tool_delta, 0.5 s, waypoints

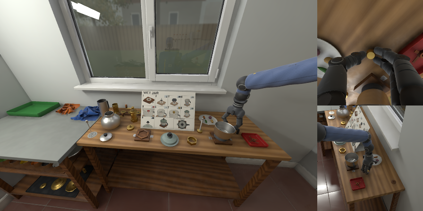R 554 549 643, 1 100 0, 57 -1 -83, 19, tips 0 -22 176, 15 20 178, -15 20 178. Base. Camera 578, 0 49 87, 100 1 0

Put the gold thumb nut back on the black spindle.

R500500500501499500481t500517493i500486495m500486495 B500500500
